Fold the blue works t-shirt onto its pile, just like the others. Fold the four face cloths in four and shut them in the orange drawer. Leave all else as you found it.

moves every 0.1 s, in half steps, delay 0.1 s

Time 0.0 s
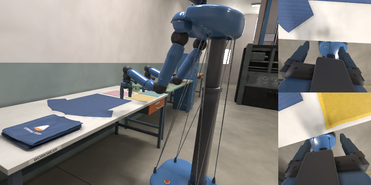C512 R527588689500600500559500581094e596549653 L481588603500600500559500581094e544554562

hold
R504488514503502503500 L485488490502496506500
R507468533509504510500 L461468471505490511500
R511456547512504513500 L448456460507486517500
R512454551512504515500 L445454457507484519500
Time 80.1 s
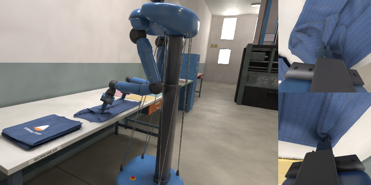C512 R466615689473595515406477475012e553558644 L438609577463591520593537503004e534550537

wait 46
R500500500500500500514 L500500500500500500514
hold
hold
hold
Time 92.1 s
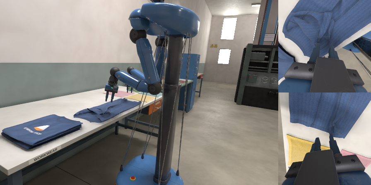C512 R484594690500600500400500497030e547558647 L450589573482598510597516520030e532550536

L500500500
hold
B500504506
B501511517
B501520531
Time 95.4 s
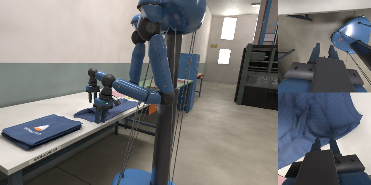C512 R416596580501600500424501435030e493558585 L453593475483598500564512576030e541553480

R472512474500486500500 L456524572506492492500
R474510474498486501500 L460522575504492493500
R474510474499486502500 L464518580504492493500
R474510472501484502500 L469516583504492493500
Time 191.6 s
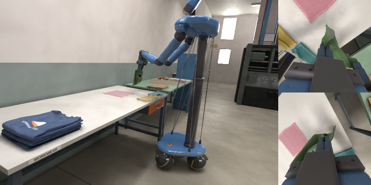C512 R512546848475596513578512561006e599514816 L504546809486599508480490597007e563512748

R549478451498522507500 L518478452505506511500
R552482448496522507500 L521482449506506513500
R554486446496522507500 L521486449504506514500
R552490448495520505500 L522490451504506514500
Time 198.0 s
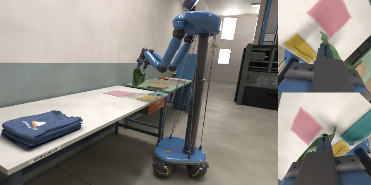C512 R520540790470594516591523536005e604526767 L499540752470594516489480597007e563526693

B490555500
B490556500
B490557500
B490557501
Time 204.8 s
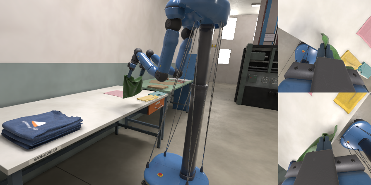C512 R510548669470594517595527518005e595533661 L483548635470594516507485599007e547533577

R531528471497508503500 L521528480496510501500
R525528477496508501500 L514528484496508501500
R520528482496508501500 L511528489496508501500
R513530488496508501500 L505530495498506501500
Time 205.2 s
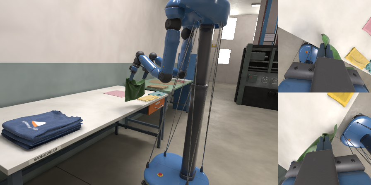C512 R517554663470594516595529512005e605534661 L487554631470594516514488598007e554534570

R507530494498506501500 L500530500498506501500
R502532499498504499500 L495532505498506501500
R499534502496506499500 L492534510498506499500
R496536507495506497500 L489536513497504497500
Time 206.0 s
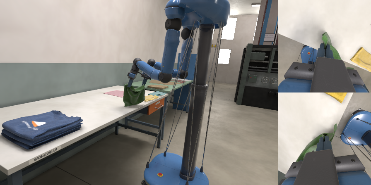C512 R516570665474596514597526503005e609534662 L484570635474596514521492597007e554534571

R486538518497504497500 L483540521496504495500
R486540518496504495500 L484538523497504497500
R485538521 L483538521497502497500
R485536521499502498500 L483536521
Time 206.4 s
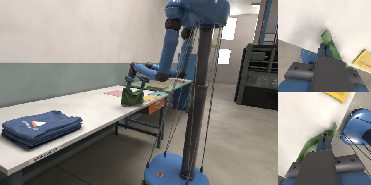C512 R513579669478597512597523499005e606534662 L480579640478597512523494597007e549533576

R485536521499502498500 L483534521
R482534519 L483534521500502500500
R479532522 L479534522
R478534525 L478534525
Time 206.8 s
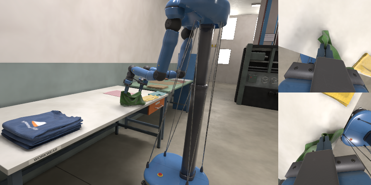C512 R509587673479597512598522499005e602534662 L476587645479597511524494597007e545532580

R478534527 L476532525501500502500
R476532527501500502500 L476532527
R474532528 L476532527502500501500
R473530528501500502500 L474530528
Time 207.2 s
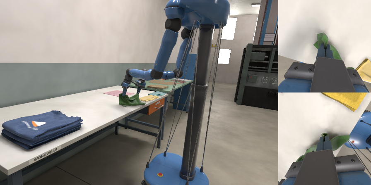C512 R504595679478597512597522499005e597533663 L471595651478597511524494597007e539530586

R474530528501500502500 L473530528501500502500
R474528526 L474528528501500504500
R476526525501500502500 L476526525
R478524525503502503500 L477524523
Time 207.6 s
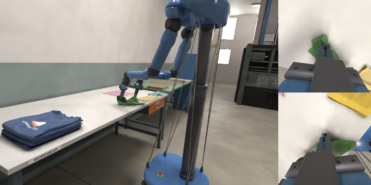C512 R498602685477597512597523499005e591532665 L465602657477596512524494597007e533527593

R479522522 L479520522501500502500
R482520519501500502500 L482518519503500503500
R482516519501500502500 L482518519
R486516516501500502500 L484516517501500502500
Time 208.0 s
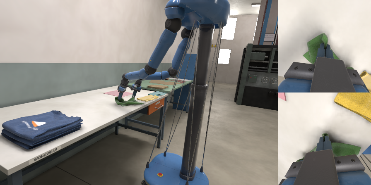C512 R494607690475596513597525499005e585531666 L461607662475596513524493597007e527523599

R485512514501500504500 L486514516501500502500
R489512513 L489512513501500502500
R491508511 L492508508501500504500
R492506508502500501500 L493504506
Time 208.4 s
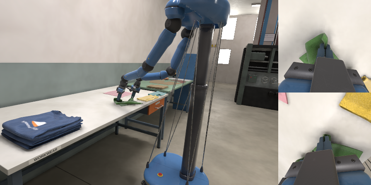C512 R491610694474596513596527500005e581530668 L458610665474596514524493597007e522518605

R495504505 L495504505
R497502503501502502500 L495502505
hold
hold
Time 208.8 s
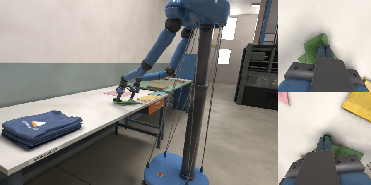C512 R490611695473595515596528499005e579529669 L457611666473595514524493597007e520515607

hold
L500500500
hold
R500500500
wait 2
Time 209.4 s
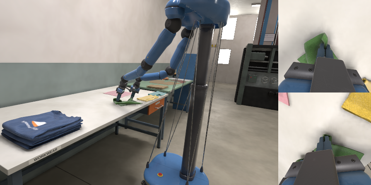C512 R490611695473595515596528499005e579529669 L457611666473595514524493597007e520515607

R499500498 L499498498
hold
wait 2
R500500500500500500519
hold
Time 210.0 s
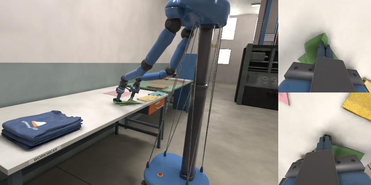C512 R490611695473595515596528499005e579529669 L456611666473595514524493597007e520515607

hold
hold
hold
hold
R500498500500500500522
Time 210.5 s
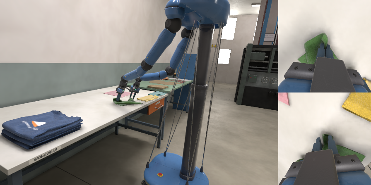C512 R490611695473595515596528499024e579529669 L456611666473595514524493597007e520515607

hold
hold
hold
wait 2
R500496500
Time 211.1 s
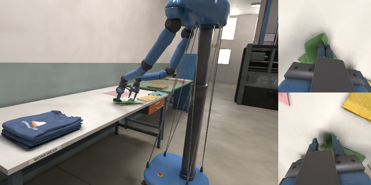C512 R490611695473595515596528499046e579529669 L456611666473595514524493597007e520515607

R502492499
R502482499 L500498500
R504470501500498500500 L502496499502500501500
R509464502 L503492497
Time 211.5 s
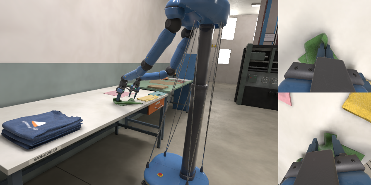C512 R490608695473595514596528500046e580529668 L456610666473595514524492597007e520515607

R513464501499498498500 L503488497
R517466502499496496500 L504482499501502502500
R523472502500494494500 L506480498501502504500
R532474502499492490500 L511468503500506506500
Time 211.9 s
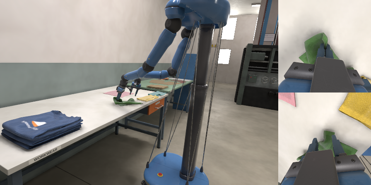C512 R493600695474596513597526502046e584531668 L457607666472595515525492597007e523519604

R542476503497488488500 L517448510498512507500
R552480500496484486500 L521442517498518509500
R555482495496484485500 L523450523497522511500
R552488492496486485500 L521468532495524514500
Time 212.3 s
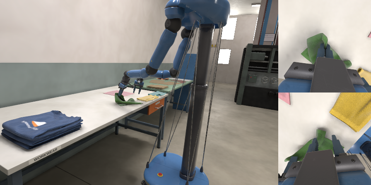C512 R503595695482598509598517512046e589532667 L461597668468593518535494594007e530523599

R542494488496488486500 L517490541494526514500
R537500484497488488500 L518504549494528514500
R535502482495490489500 L517510553494528514500
R532504481495490491500 L516516550494524514500
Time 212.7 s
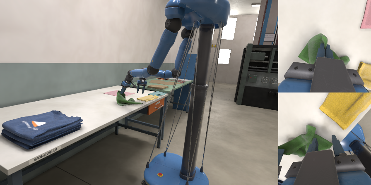C512 R512594692491599505598508520046e594533666 L465595678462590521553503585007e532523601

R532508481495490491500 L516520543495520512500
R532510481495492491500 L516530535496516509500
R530512479498494492500 L512542528498512507500
R522512482498496494500 L510542522499508504500
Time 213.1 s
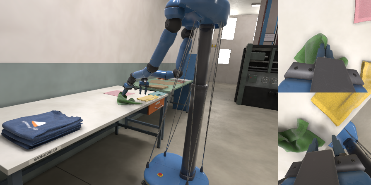C512 R519596688497600501596503527046e597533665 L469601687457587523564511576007e532520609

R513510488496496495500 L506532513
R507506494 L504518507501502502500
hold
L502500499500500500500
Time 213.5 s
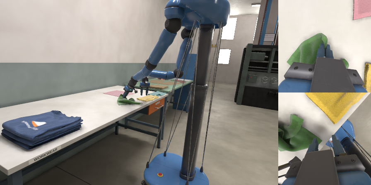C512 R522598686500600500596500529046e599534664 L470607689456587524566513574007e529514616

hold
hold
hold
L500500500500500500515
hold
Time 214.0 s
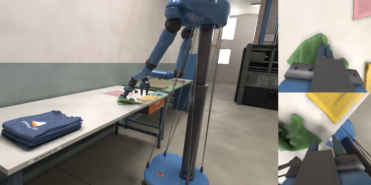C512 R522598685500600500596500529046e599534664 L470607689456587524566513574007e529514616

hold
hold
hold
hold
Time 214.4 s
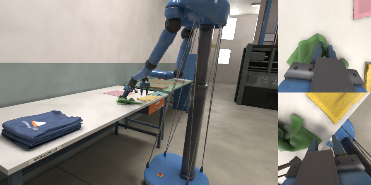C512 R522598685500600500596500529046e599534664 L470607689456587524566513574022e529514616

L500500500500500500520
hold
hold
hold
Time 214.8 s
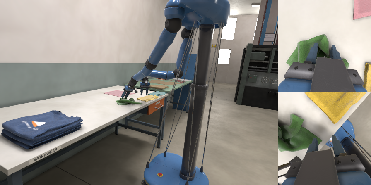C512 R522598685500600500596500529046e599534664 L470607689456587524566513574042e529514616

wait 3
L500494500
L501488498
R499500496500502500500 L505478496499498498500
R498500494500504500500 L509468493499498496500
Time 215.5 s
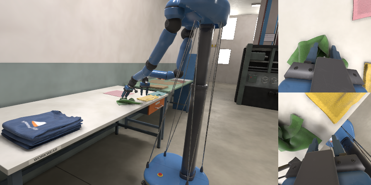C512 R522598686500600500596500529046e599534664 L470606689456587524566513574042e530515615

R496500495 L510462491498498494500
R496500493500504500500 L509466489498496492500
R493502491 L509474489500494492500
R493504491500504500500 L509486487499494490500
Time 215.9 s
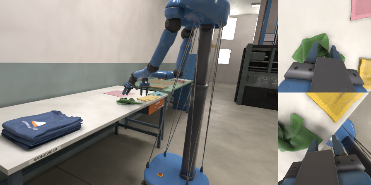C512 R521598684500600500597500526046e598534664 L472599687459589522564511576042e533520609

R493504491500504500500 L503494474499490488500
R493504489500504500500 L494498456498488486500
R492504488500504500500 L487500439497486482500
R492506486500504500500 L483498430495484481500
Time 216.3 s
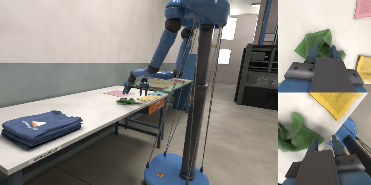C512 R519599682500600500597500523046e597533664 L472597681466592519560506580042e534522605

R489508484500504500500 L480500427495484481500
R489512484500504500500 L481500431495484481500
R487514483500506500500 L486502442495486483500
R486514481 L490506457494490487500
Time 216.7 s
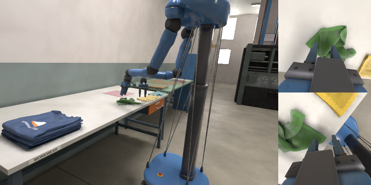C512 R517601679500600500598500520046e595533664 L468596666478597512550501586042e531524599

R486516481501504502500 L493516467495492489500
R486518481501506502500 L494528471495494491500
R484518479500506500500 L498536476495496491500
R483518478500504500500 L499542480496496493500
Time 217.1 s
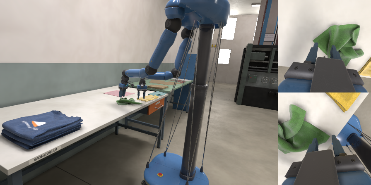C512 R514605675500600500599500516046e592533664 L466600658486599507545499590042e528524597

R487514483500504500500 L496534486496498495500
R492510488 L500524492
L499512498
R499500498
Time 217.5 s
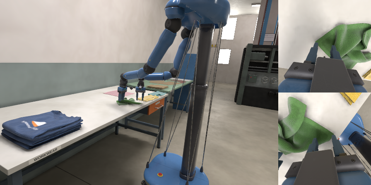C512 R511608671500600500599500513046e589532663 L466608655491599505543500590042e525522599

hold
hold
R502522501500500500497 L497522497
R504542505 L493542496
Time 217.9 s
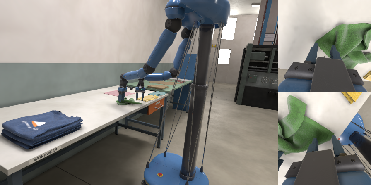C512 R511608671500600500599500513046e589532663 L466608655490599505543500590042e525521599

R503536503 L495536497
R501522502 L498520501
R500516500 L502514499
R502514499 L502512499
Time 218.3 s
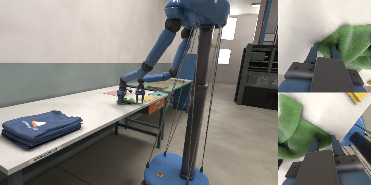C512 R511616671500600500599500513043e587532664 L465616654491599505543500590042e521518603

L502508499
hold
hold
R500506500499500498492 L500506500499500498493
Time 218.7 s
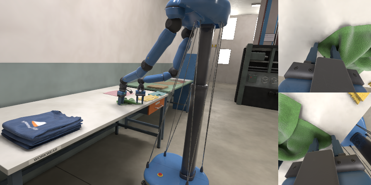C512 R511617671499600500599501513043e587531664 L465617654490599505543500590042e519517604

hold
hold
R502506501 L499504498500500500504
L499504498500500500504
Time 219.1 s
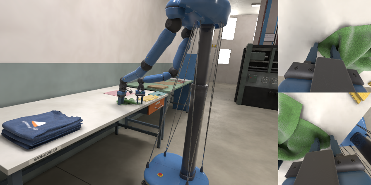C512 R511617671499600500599501513035e586531664 L465617654491599505543500590041e519516604

hold
hold
R502506501499500498493 L502504499500500500492
hold
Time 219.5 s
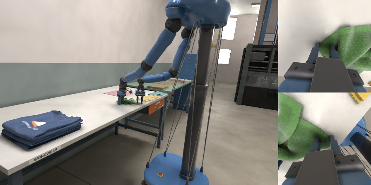C512 R511617671499600500599501513035e586531664 L465617654491599505543499590035e519517604

hold
hold
hold
hold
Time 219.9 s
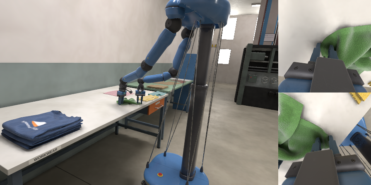C512 R511617671499600499599501513028e586531664 L465617654491599505543499590028e519517604

R504506501502500499492 L502504499500500500493
hold
hold
hold
